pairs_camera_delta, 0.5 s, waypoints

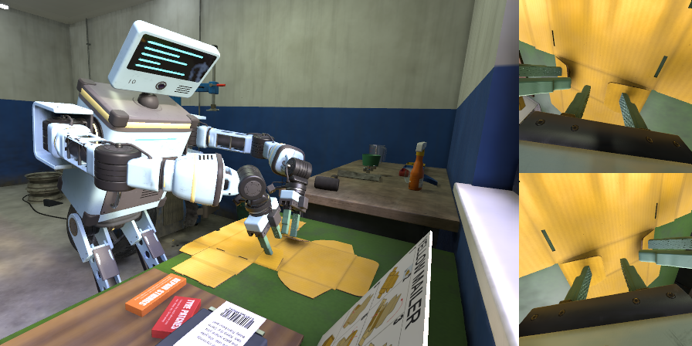R 38 197 791, 30 84 46, 45 -55 71, 53. L 94 185 880, -17 95 -27, 51 32 80, 53. Base. Camera 375, 5 -98 -18

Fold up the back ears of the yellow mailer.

R: position x=-5 y=-18 z=-13 rotation rx=-5.0 ry=-0.1 rz=+3.3 grip=-1 | L: position x=+6 y=-21 z=+6 rotation rx=+4.9 ry=+0.1 rz=-3.3 grip=-1 | base forward=+0 left=+0 turn_left=+0.0
